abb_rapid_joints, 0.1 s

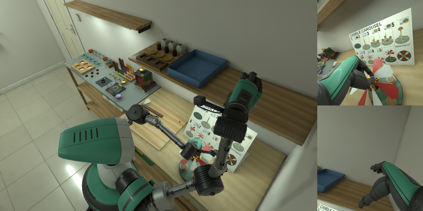R joints 122 32 -10 72 53 -100 21, 465 -303 711, 63 44 -64, 73 -5 68, 96, tips 15 -12 123, 21 106 124, 4 106 125, -13 107 122, -28 104 102. L joints 125 -19 -96 73 81 -98 123, 443 -204 214, 11 -10 -99, -85 -53 -4, 0, tips 15 -38 124, 17 -53 125, 6 -44 66, -10 -41 59, -22 -40 54. Torso joints 226. Base. Camera -23 -514 1133, 43 58 -70, 75 -66 -9
T_ROB_R: MoveAbsJ [122.4,32.4,-10.0,72.3,52.9,-99.7,20.7], vmax, fine, tool0;
T_ROB_R: g_MoveTo 96.0;
T_ROB_R: Set_thumb [15.0,-12.0,123.1];
T_ROB_R: Set_index [21.1,105.7,124.2];
T_ROB_R: Set_middle [4.0,106.4,125.3];
T_ROB_R: Set_ring [-12.5,106.7,121.6];
T_ROB_R: Set_little [-28.2,104.4,102.2];
T_ROB_L: MoveAbsJ [125.2,-18.7,-96.1,73.1,81.0,-98.5,122.6], vmax, fine, tool0;
T_ROB_L: g_MoveTo 0.0;
T_ROB_L: Set_thumb [15.4,-38.3,123.9];
T_ROB_L: Set_index [16.5,-53.2,125.5];
T_ROB_L: Set_middle [6.5,-44.1,66.1];
T_ROB_L: Set_ring [-9.9,-41.4,58.7];
T_ROB_L: Set_little [-21.8,-40.4,53.8];
Set_torso [225.9];
Set_base [0.0,0.0,0.0];

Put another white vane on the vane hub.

T_ROB_R: MoveAbsJ [122.9,32.4,-10.2,71.7,52.8,-99.6,20.4], vmax, fine, tool0;
T_ROB_R: Set_index [21.1,105.6,124.3];
T_ROB_R: Set_middle [3.9,106.3,125.3];
T_ROB_R: Set_ring [-12.6,106.7,121.6];
T_ROB_L: MoveAbsJ [117.8,-23.1,-91.0,67.2,69.0,-108.4,121.4], vmax, fine, tool0;
T_ROB_L: Set_thumb [16.7,-44.2,122.0];
T_ROB_L: Set_index [17.4,-48.0,123.8];
T_ROB_L: Set_middle [6.4,-44.1,66.8];
T_ROB_L: Set_ring [-10.1,-41.2,58.9];
T_ROB_L: Set_little [-21.2,-39.9,54.4];
Set_torso [224.1];
Set_base [0.1,0.1,0.0];
